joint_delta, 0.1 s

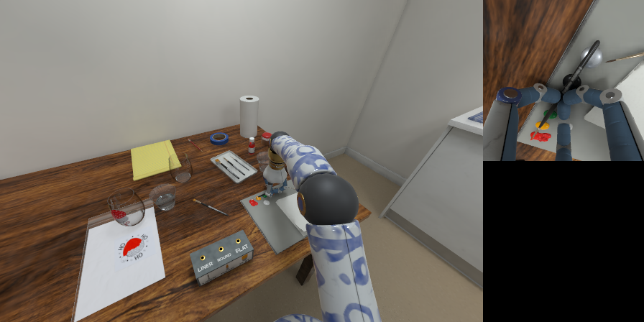R joints -34 41 -7 69 5 70 154, 552 279 5, 0 0 -100, -61 -79 0, 4, tips 0 -13 133, 7 4 133, -7 5 133. Torso joints 291. Base. Camera 19 186 579, 72 32 -61, 40 -91 0

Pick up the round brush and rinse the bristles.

R500500500497500504500496t500504498i495497497m505496497
